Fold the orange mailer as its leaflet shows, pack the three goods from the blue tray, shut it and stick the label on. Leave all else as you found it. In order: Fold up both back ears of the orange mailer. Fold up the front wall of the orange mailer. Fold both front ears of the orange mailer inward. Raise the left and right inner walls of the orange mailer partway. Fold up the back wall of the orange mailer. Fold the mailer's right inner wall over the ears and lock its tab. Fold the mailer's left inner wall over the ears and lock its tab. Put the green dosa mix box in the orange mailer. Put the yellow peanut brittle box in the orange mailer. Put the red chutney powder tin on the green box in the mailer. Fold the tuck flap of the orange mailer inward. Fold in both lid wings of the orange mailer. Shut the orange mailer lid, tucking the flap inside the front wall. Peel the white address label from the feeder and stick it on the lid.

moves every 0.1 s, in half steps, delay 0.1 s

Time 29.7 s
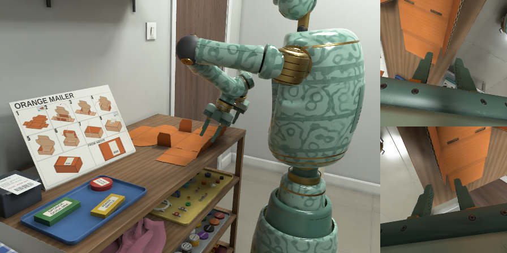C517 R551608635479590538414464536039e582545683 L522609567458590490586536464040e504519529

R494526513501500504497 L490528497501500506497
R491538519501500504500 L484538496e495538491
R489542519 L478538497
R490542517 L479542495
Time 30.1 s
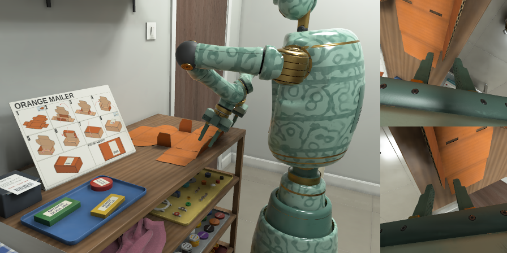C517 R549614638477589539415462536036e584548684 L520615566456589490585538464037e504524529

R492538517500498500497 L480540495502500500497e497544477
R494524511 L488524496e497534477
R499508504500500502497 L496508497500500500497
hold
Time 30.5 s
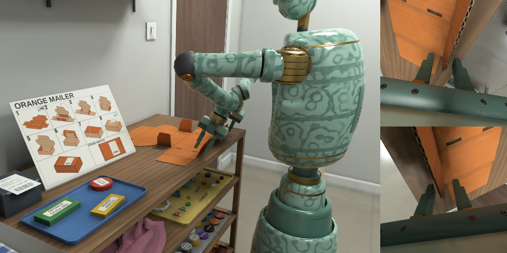C517 R547621641476589539414462535030e588554685 L516622565456589491585538464031e503532525

R502500498500500500497 L502498500500500500497
hold
R500498500500500500497 L500498500500500500497
R500498500
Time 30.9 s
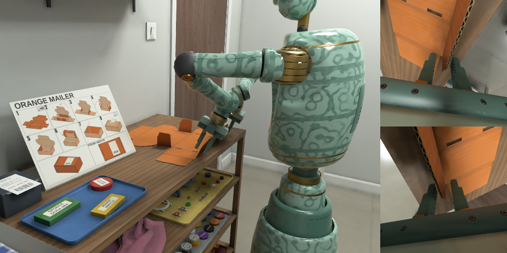C517 R547621641476589539415462536024e588554685 L516622565456589491585538464025e503532525

R500498500500500500497 L500500500500500502497
L500500500
R500500500500500500496 L500500500500500500497
hold
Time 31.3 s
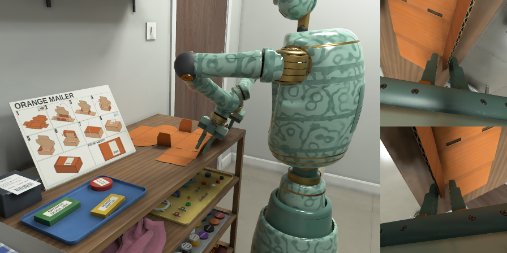C517 R547621641476589538415462536017e588554685 L516622565456589490585539464019e503532525

R502500500500500500497 L502498498500500500497
hold
R502498498500500500497 L500500500500500500497
L500500500
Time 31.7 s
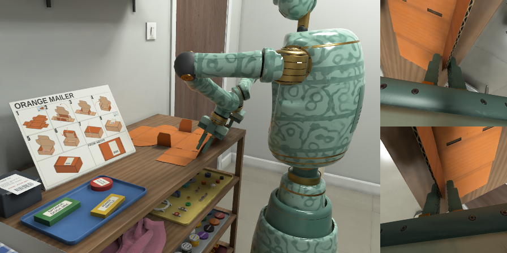C517 R547621641476589538415462536011e588554685 L517622565456589490585538464013e503532525

R500498500500500500497 L500500500500500500497
R500500500
R500500500500500500497 L500498500500500500497
hold
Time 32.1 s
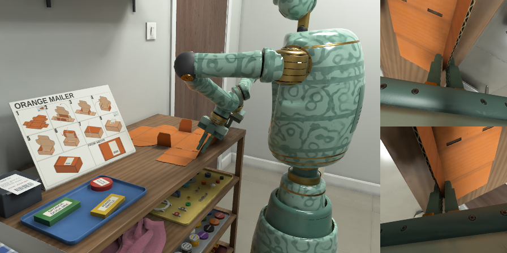C517 R547621641476589539415462536003e588554685 L516622565456589490585538464004e503532525

L502500500500500500497
hold
R500500500500496498500 L500500500500504502500
R490496501509474495506 L491494505491526505500e501510494
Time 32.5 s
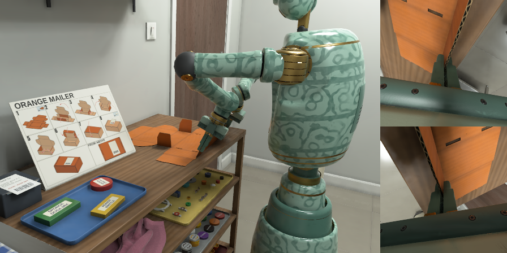C517 R547621641476589539415461536002e588554685 L516622565456589490585538464002e503532525

R481492503518450490500 L482490512483548508500e499514490
R475490503522438489500 L479488517478562511506e501508496
R472490500522436489500 L481490522476564513500e500500502
R472490496522436489500 L484490524476564513500e499512492
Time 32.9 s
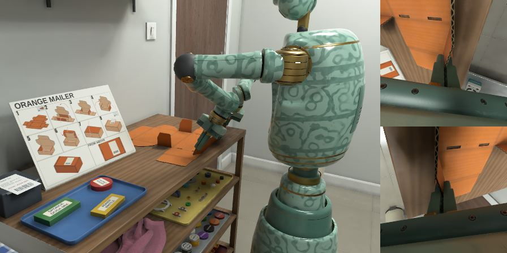C517 R543619642467585540407464501003e587553685 L513620568449586495566535434002e503533524

R473492492524436487500 L486490524476564513500e499512492
R473492488524436487500 L490492527478564511500e500504498
R474494486522436487500 L492494527478564513500e499510492
R476494482522438489500 L498494528478564513500e499510492
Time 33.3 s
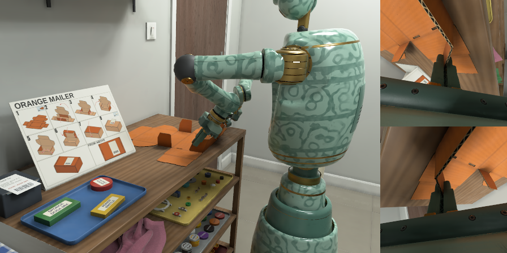C517 R537617640455581537415475453003e586550685 L510618573443582505527525407003e503534523

R478496481522438487500 L500496528476564513506e499512490
R481498479524436487500 L504498529476566511500e500510488
R483498477524436487500 L506498527476566511500e499504490
R485500476524436487500 L510500526478566513500e500506488
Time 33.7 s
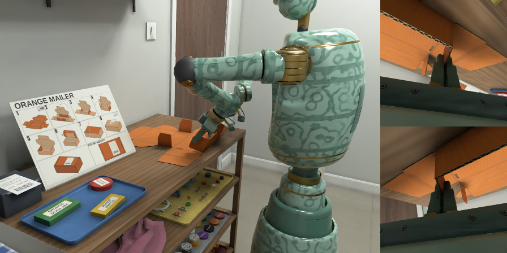C517 R533616636446579529444492418003e584546685 L510617579442580517482508402003e503536522

R490502474524436487500 L512502526478566513500e499500492
R492502473524438487500 L517502523478566511500e499502490
R496504473524436487500 L519504521476566511500e499500492
R500506474524436487500 L522506517476566511500e500504488
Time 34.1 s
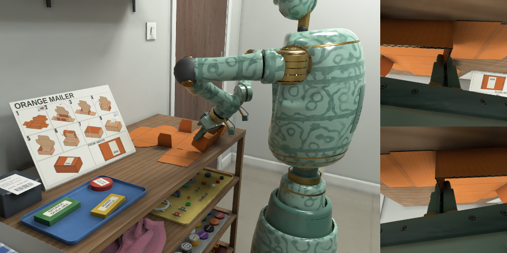C517 R531616630442579517486510402003e581541684 L512617585447580529440489420003e503536521

R504506474524436487500 L522506515476566511500e500500488
R506508475526436488500 L525508512476566511500e498500486
R509510477526436488506e496488499 L525508508476566511500e499496490
R513510480524438487500e502494502 L528510504476566511506e499496490
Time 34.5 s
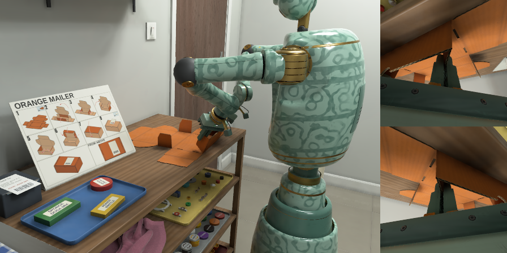C517 R531617624443582504531526409003e578535682 L517618589456582537413473458003e503536520

R514510484524442489500e505500505 L526510502479562509500e499496492
R511508492515462492500e504500503 L516508498485540506500e499496494
R506504503507488497500 L505504495496512501500
R498500514494524501506 L487498490509478495500
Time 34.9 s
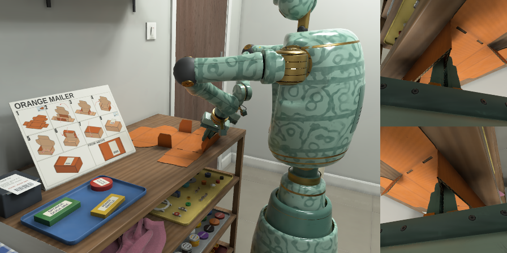C517 R533618620447585496560534427004e579535683 L521619590465585540407465492003e503535519

R492496525483552506500 L475494488518450490500
R491494533477566509500 L470492484524434487500
R493494537476568511500 L472492482526432488500
R497496538476570513500 L473494478526432490500
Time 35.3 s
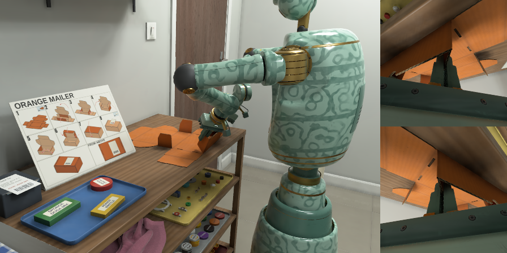C517 R531617624444582504530525408004e581539684 L517618588457582538414475456003e503540516

R499496538476572513510 L475494476526432490511
R503498537478570513500 L477496475526432488500
R506494529478566511513 L483496475526434488513
R517484521480556509500 L496484473521444491500
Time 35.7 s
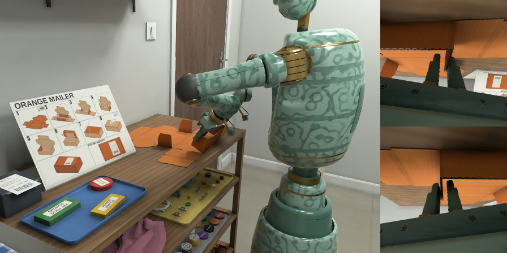C517 R531616631443580519479508403026e585546686 L512617584447580529445493417026e505548512

R527470510485544508503 L512470473517458492503
R537454497489530507500 L526454475511470495500e498494502
R538448489493520503500 L534450477507478497500e495486509
R525464492498510502500 L524464485
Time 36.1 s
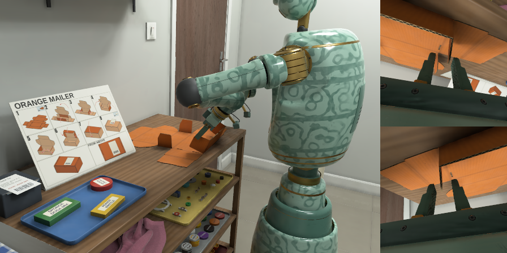C517 R537609632445579526453496412030e588549686 L515610578443579522470504405030e505550510

L511486495502496500500
hold
R500500500500500500500
R501498506499500496526 L495500493497502495526
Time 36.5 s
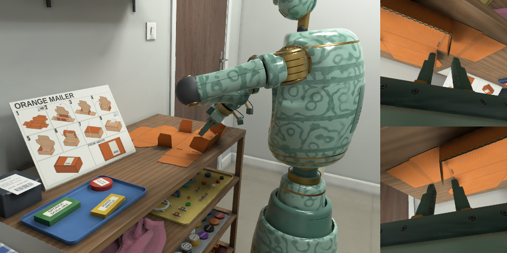C517 R539606632445579527450495413030e587548686 L517607577443579521473506404030e505549511

R496502542488494474500 L464502467490506474500
R487504579476488454538 L432504438482510453529
R482510596469484447500 L417510428482514443500
R483524594469484449520 L421524432482514441519
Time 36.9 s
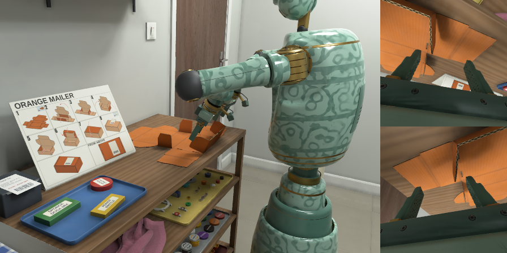C517 R537607643463592516454497411079e594542692 L508608569463591515470504405080e505543498

R485550589471484451500 L425552443486514445500
R486574581474486456500 L434574452487514452500
R493580550484490471500 L460580470492510469500
R499570520 L486570488496506487500
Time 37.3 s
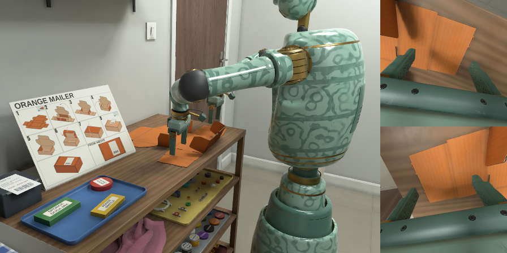C517 R534619660495600495461493408099e599540695 L494620557500600508464507407099e508541486

R505554505500498498500 L501554496
R506540503 L502540498
R502522500 L500520500
L500512500
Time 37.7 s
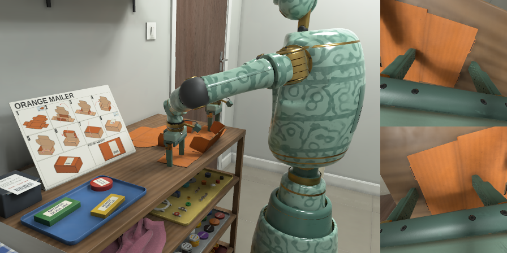C517 R534628661498600494462494408099e597547693 L493629556502600506462507408099e509546489

hold
hold
R497508492 L503508508
R494506485 L508504515
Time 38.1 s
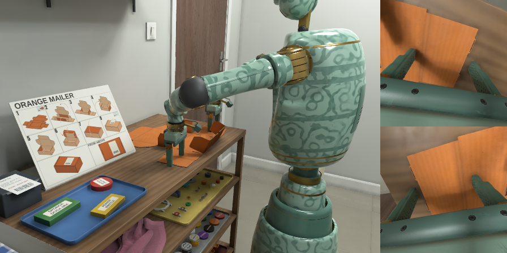C517 R534628661498600496462495408099e597547692 L493629557502600505463505407099e508546490

R493502477 L511500522
R492498473 L512498526
R495498481 L508496517
R496494487 L505492511
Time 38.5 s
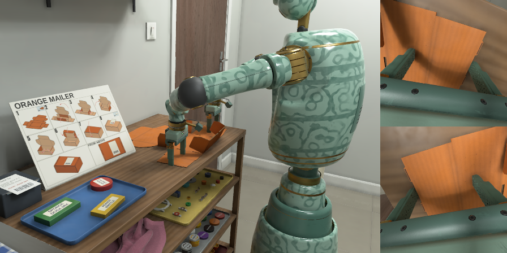C517 R533628659499600496462496408101e595547692 L494629559502600504463505407100e508547492

R496480485 L507478511
R494464483 L508464513
R493458479 L510458518
R492460475 L511460522
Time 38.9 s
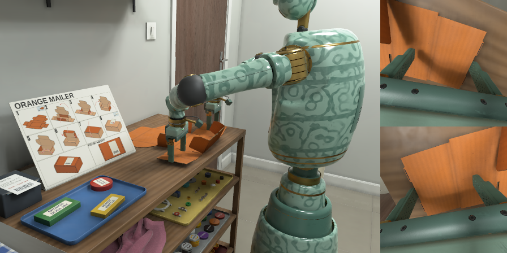C517 R533624658499600496462495408101e595545692 L494625560502600505463505407101e507545492

R490464470 L514464526
R489466466 L516466531
R487470462 L517470535
R489478466493498503500 L516476531507500497500
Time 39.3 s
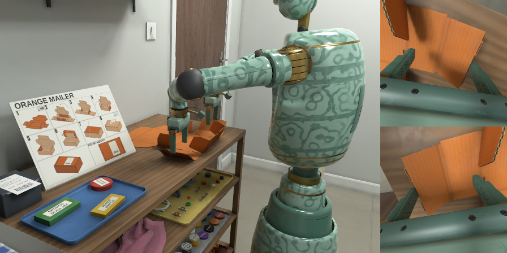C517 R531616655499600496462496408101e593541692 L496617564501600504463504407100e506541493

R497494490489498505500 L505492507511500495500
R510510516485498506500 L493510479515500494500
R516522533485498508500 L487522464515500494500
R517526535485500506500 L485526462515500494500
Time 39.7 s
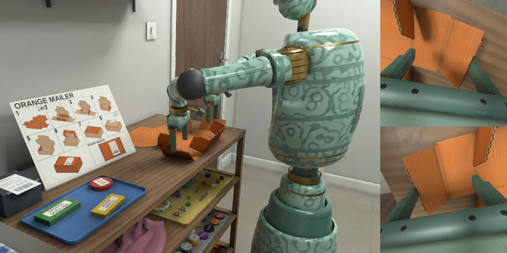C517 R532616655497599490463490408099e595541693 L496616563504599510463511408099e507541492

R514532528483500508500 L488532470517500494500
R509536520480500509500 L493536479519500493500
R505532509487500506500 L497532492513500494500
R502522502 L500522500
